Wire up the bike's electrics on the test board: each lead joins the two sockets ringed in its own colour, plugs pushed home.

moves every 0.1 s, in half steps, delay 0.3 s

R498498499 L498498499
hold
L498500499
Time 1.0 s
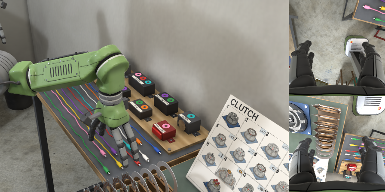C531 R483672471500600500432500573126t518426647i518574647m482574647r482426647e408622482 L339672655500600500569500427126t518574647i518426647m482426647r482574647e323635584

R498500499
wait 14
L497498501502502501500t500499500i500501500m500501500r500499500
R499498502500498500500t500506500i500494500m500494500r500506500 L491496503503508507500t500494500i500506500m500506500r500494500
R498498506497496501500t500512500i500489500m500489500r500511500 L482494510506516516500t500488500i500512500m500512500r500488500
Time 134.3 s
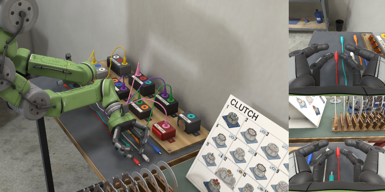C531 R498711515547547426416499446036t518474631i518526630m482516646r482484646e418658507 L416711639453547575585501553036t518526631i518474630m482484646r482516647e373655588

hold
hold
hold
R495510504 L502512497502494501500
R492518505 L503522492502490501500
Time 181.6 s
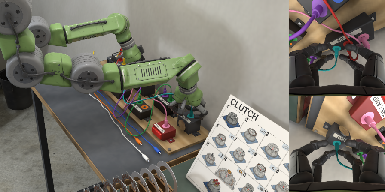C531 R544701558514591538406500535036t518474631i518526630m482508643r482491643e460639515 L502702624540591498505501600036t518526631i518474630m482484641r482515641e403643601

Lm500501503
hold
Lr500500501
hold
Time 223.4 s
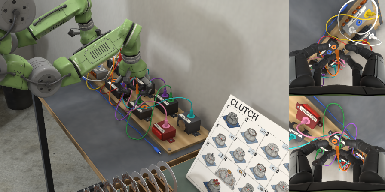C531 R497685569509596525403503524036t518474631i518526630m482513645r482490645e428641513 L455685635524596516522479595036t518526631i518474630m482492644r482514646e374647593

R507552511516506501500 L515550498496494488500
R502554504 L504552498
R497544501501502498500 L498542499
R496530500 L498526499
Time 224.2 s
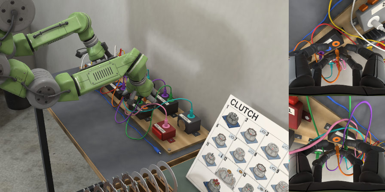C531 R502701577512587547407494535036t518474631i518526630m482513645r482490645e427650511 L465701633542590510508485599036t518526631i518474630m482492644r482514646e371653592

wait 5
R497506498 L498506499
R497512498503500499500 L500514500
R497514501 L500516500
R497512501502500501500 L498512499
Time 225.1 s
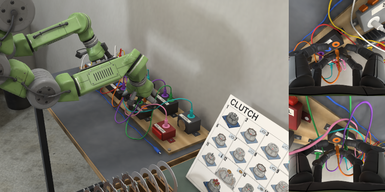C531 R502702577512587547407493535036t518474631i518526630m482513645r482490645e427650511 L465701633542590510508485599036t518526631i518474630m482492644r482514646e371654592

R498510499 L498510499
R498510499 L498510499
R498510499 L498508499
R498508499 L498508499
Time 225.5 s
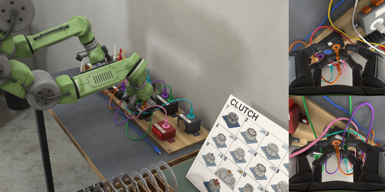C531 R502705577511587548407492535036t518474631i518526630m482513645r482490645e427651510 L465704634542590510508485599036t518526631i518474630m482492644r482514646e371654592

R498508499 L498510499
R498510499 L498508499
L498508499
R497508498
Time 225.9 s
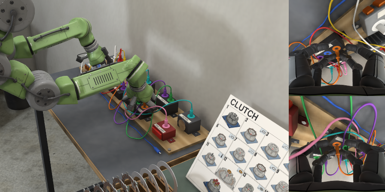C531 R502706577511586549407492535036t518474631i518526630m482513645r482491644e427651510 L465706634542590510508485599036t518526631i518474630m482492643r482514646e371655592

hold
hold
hold
R498510499 L498508499
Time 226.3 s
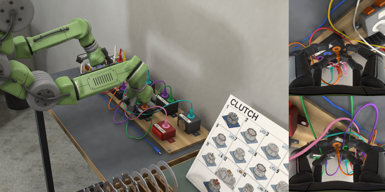C531 R502707577512586549407493535036t518474631i518526630m482513645r482491644e427652510 L466706634543590510508485599036t518526631i518474630m482493643r482514646e371655592

R497512498 L497510498
R497514498 L497514498
R497516498 L497514498
R497516498
L498512499
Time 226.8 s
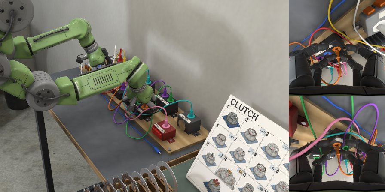C531 R502707577512586549407493535036t518474631i518526630m482513645r482491644e427652510 L465706634543590510508485599036t518526631i518474630m482493643r482515646e370655592

hold
hold
Lm500495501r500503500
Lm500491500r500510500
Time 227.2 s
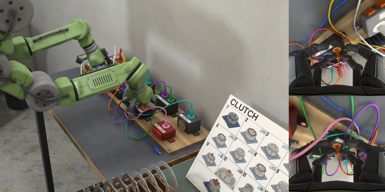C531 R502707577512586550407493535036t518474631i518526630m482514645r482492644e427652510 L465707633543590511508485599036t518526631i518474630m482493643r482515646e370655592

Lm500492498r500510499
Lm500491499r500509499
Lm500491502r500500501
Lm500495504r500496501
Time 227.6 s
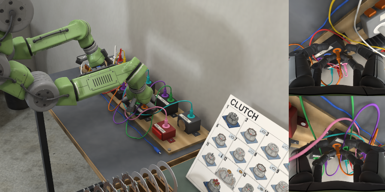C531 R502707577512586550407493535036t518474631i518526630m482514645r482492643e427652510 L465708633542590510508485599036t518526631i518474630m482491643r482518646e370655592

Lr500495501
Lm500500503r500496501
hold
hold
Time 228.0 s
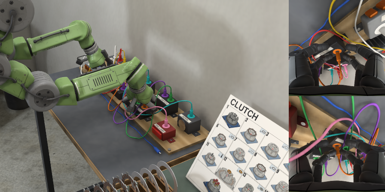C531 R502707577512586550407493535036t518474631i518526630m482514645r482492643e427652510 L465708633542590510508485599036t518526631i518474630m482480644r482524646e370655592

hold
hold
L502502501
hold
L500500500
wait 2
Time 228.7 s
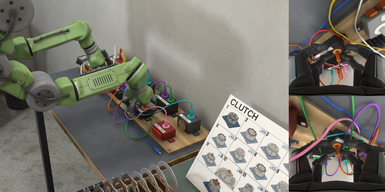C531 R502707577512586550407493535036t518474631i518526630m482514645r482492643e427652510 L465708633542590510508485599036t518526631i518474630m482480646r482520647e371655592

Rm500508500r500491499
Rm500510499r500492498
Rr500492498
Rm500506500r500490500
Rm500499502r500495503
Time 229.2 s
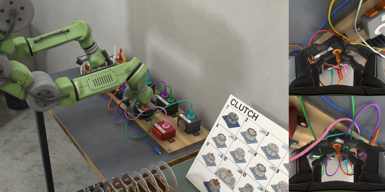C531 R502708577511586549407492535036t518474631i518526630m482516645r482490642e427652510 L465709634542590510508485599036t518526631i518474630m482480646r482520647e371655592

Rm500497502r500500503
Rm500496502r500503503
Rr500502503
hold
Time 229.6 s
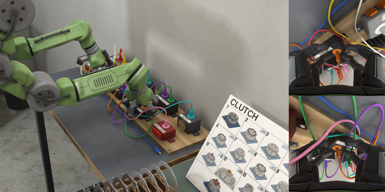C531 R502709577511587549407492535036t518474631i518526630m482521645r482480643e427652510 L466709634542590510508485599036t518526631i518474630m482480646r482520647e371655592

hold
R499492502497500498500 L499488502493500500500
R496484502492500497500 L500476504485500502500
R495478504490498496500 L501470506480500502500
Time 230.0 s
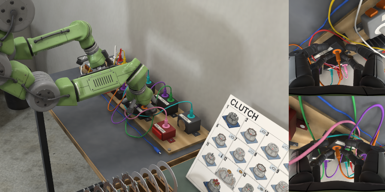C531 R502709577511587549407492535036t518474631i518526630m482518646r482482647e427652510 L466709634542590510508485599036t518526631i518474630m482480646r482520647e371655592

R497474505489498495500 L501474506480500502500
R497476505488500497500 L500484504
R498480503489500498500
hold
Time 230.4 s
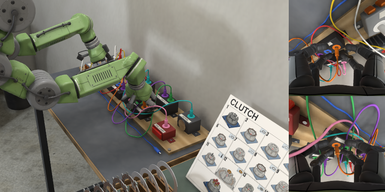C531 R501706578513589544406497535036t518474631i518526630m482518646r482482647e427651511 L466704634541591500508497600036t518526631i518474630m482480646r482520647e374654594

R498494499
hold
hold
Lm500510500r500492500
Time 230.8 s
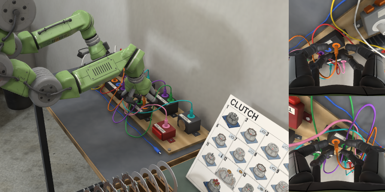C531 R501703578514591538406500535036t518474631i518526630m482518646r482482647e428649512 L466703635541591497508500600036t518526631i518474630m482480646r482520647e375653595

Lm500517494r500482494
Lm500517494r500482493
Lm500515493r500485493
Lm500517491r500483491
hold
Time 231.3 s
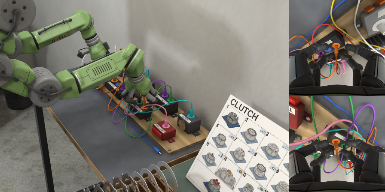C531 R501703578514591538406500535036t518474631i518526630m482518646r482482647e428649512 L466703635541591497508499600036t518526631i518474630m482488646r482513646e375653595

Lr500483491
hold
hold
hold
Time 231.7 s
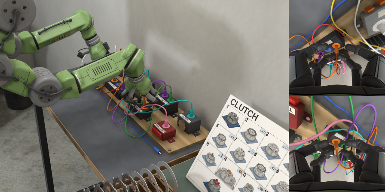C531 R501703578514591538406500535036t518474631i518526630m482518646r482482647e428649512 L466703635541591497508500600036t518526631i518474630m482491644r482509644e375653595

hold
hold
L497496498
hold
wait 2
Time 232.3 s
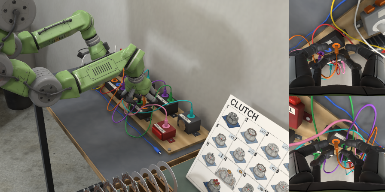C531 R501703578514591538406500535036t518474631i518526630m482518646r482482647e428649512 L466703635541591497508500600036t518526631i518474630m482491644r482509644e375653595

Rm500484495r500517494
Rm500483494r500518493
Rm500484494r500517493
Rm500484493r500516492
Rm500483491r500517491
